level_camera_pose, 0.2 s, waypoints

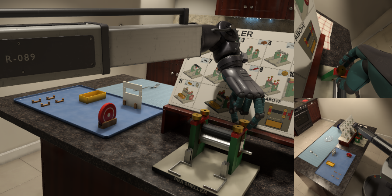R 268 239 653, -1 100 -1, 49 -1 -87, 35, tips 10 24 121, 25 73 122, 6 76 122, -8 29 71, -17 30 62. Base. Camera 381, 2 29 96, 100 -7 0
R567560413499600499549499413035t500500500i500500500m500500500r500500500l500500500 B500500500

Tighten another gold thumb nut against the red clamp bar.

R567560413499600499549500413040t504497501i499501500m500502500r500501503l499500502
